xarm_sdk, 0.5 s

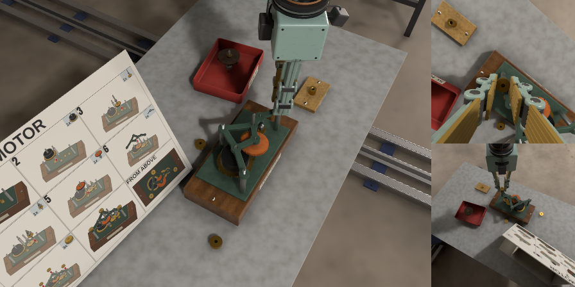R 722 382 145, 0 0 -100, 86 51 0, 23. Camera 1309 573 834, -50 -30 -81, -51 86 0
arm.set_servo_cartesian([722.1, 381.7, 144.7, -179.8, 0.1, 120.4])
arm.set_gripper_position(113)

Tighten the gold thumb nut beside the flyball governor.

arm.set_servo_cartesian([722.3, 381.7, 144.6, -179.8, 0.1, 72.8])
arm.set_gripper_position(86)
